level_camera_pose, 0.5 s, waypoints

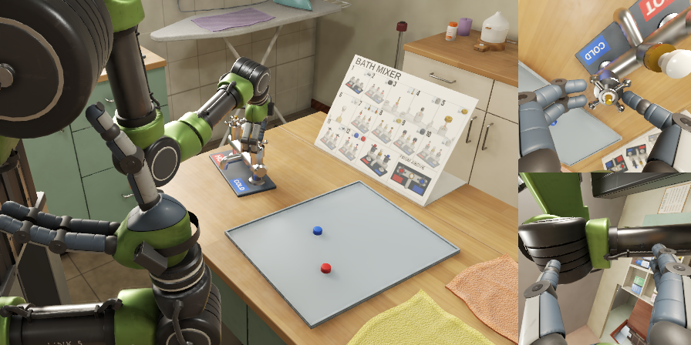R -192 262 421, -72 -69 -5, -69 72 -6, 126, tips 0 -75 146, 12 74 147, -12 74 147. L -9 686 1227, -4 100 -2, 30 3 95, 44, tips 0 31 129, 12 -30 131, -12 -30 130. Base. Camera 1666, 0 53 85, 100 0 0
R452566355428431495431572494126t500500500i500500500m500500500 L498672557496600498530503595044t500500500i500500500m500500500 B500500500

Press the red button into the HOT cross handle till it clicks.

L498662554496600499530502595044i500499500
